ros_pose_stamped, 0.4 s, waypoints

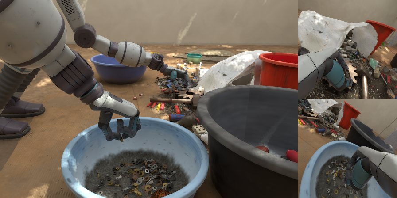R 530 -420 151, 0 2 -100, 99 13 0, 0, tips 24 48 134, 27 70 136, 9 56 78. L 889 221 83, 18 -74 -65, -97 -24 0, 20, tips 21 -29 153, 23 -83 155, 9 -56 78. Camera 548 -975 512, 10 92 -38, 99 -10 2
right_pose: {position: {x: 0.5298, y: -0.4195, z: 0.1513}, orientation: {x: -0.661, y: -0.750, z: -0.006, w: 0.004}}
right_gripper: {position: 0.0000}
right_thumb: {thumb_x: 0.0242, thumb_y: 0.0481, thumb_z: 0.1336}
right_index: {index_x: 0.0270, index_y: 0.0705, index_z: 0.1359}
right_middle: {middle_x: 0.0089, middle_y: 0.0555, middle_z: 0.0782}
left_pose: {position: {x: 0.8893, y: 0.2205, z: 0.0826}, orientation: {x: 0.715, y: -0.560, z: 0.329, w: 0.259}}
left_gripper: {position: 0.0198}
left_thumb: {thumb_x: 0.0215, thumb_y: -0.0294, thumb_z: 0.1529}
left_index: {index_x: 0.0227, index_y: -0.0830, index_z: 0.1549}
left_middle: {middle_x: 0.0087, middle_y: -0.0561, middle_z: 0.0783}

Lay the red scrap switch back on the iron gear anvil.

right_pose: {position: {x: 0.5269, y: -0.4274, z: 0.0747}, orientation: {x: -0.670, y: -0.743, z: -0.003, w: 0.003}}
right_thumb: {thumb_x: 0.0258, thumb_y: 0.0547, thumb_z: 0.1300}
right_index: {index_x: 0.0280, index_y: 0.0649, index_z: 0.1331}
right_middle: {middle_x: 0.0089, middle_y: 0.0555, middle_z: 0.0781}
left_pose: {position: {x: 0.8902, y: 0.2221, z: 0.0602}, orientation: {x: 0.716, y: -0.559, z: 0.329, w: 0.257}}
left_gripper: {position: 0.0043}
left_thumb: {thumb_x: 0.0225, thumb_y: -0.0381, thumb_z: 0.1513}
left_index: {index_x: 0.0237, index_y: -0.0735, index_z: 0.1528}
left_middle: {middle_x: 0.0087, middle_y: -0.0561, middle_z: 0.0782}
